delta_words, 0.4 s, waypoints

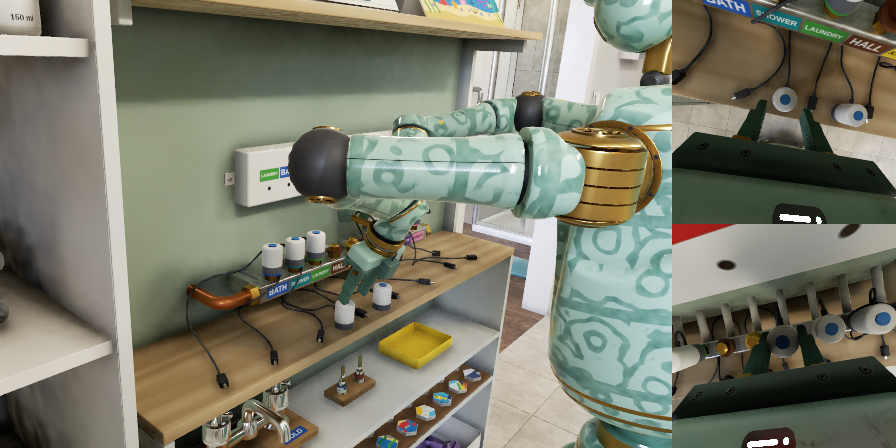R 95 351 1219, -32 90 28, 66 0 76, 36. L 56 437 978, -32 90 28, 66 0 76, 47. Base. Camera 515, 1 30 96, 100 -5 0

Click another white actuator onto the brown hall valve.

R down 9 close 10 L left 3 down 8 away 3 tipaway 0 open 9
